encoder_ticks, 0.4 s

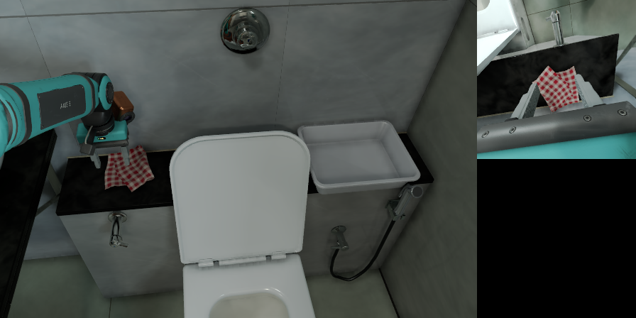R joints 31 19 102 0 58 -10, 692 -373 714, 1 0 -100, 35 94 0, 63. Camera -58 -315 1464, 59 -34 -73, -48 -87 2
2397,2264,3213,2050,2706,1930,63

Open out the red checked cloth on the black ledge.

2401,2301,3231,2106,2584,1726,22
